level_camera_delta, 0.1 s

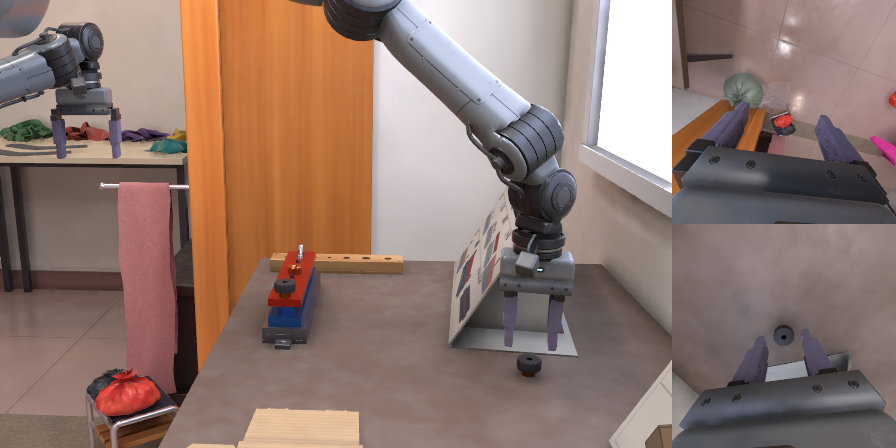R 272 406 942, -1 100 0, -97 -1 23, 47. L -482 217 1405, 0 100 0, -100 0 -5, 94. Base. Camera 466, 0 25 97, 100 0 0

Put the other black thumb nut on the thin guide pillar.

R501503501500500499500 L500500500 B500500500
